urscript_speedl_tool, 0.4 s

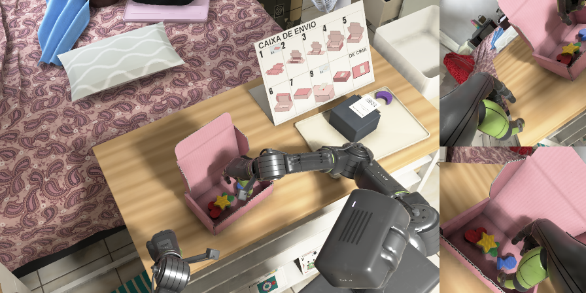R -13 1245 742, 1 100 1, -77 0 64, 37, tips 15 11 124, 15 82 125, 7 44 74, -10 41 65, -22 40 58. L -190 1213 527, -4 99 13, 34 14 -93, 18, tips 15 -24 124, 15 -70 126, 7 -43 74, -10 -40 66, -21 -40 59. Base. Camera 1347, -4 81 58, 100 5 0

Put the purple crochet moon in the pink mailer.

speedl(in_tool([-0.227, -0.080, -0.028, 0.00, -0.01, 0.43]), a=5) # right
rq_move(158) # right
set_thumb([0.000, 0.000, 0.000]) # right
set_index([0.000, 0.000, 0.000]) # right
set_middle([0.000, 0.000, 0.000]) # right
set_ring([0.000, 0.000, 0.004]) # right
set_little([0.001, -0.003, 0.004]) # right
speedl(in_tool([0.001, 0.000, 0.000, 0.00, 0.00, 0.00]), a=5) # left
rq_move(208) # left
set_thumb([0.000, 0.000, 0.000]) # left
set_index([0.000, 0.000, 0.000]) # left
set_middle([0.000, 0.000, 0.000]) # left
set_ring([0.000, 0.000, 0.000]) # left
set_little([0.000, 0.000, 0.000]) # left
set_base([0.000, 0.000, 0.000])
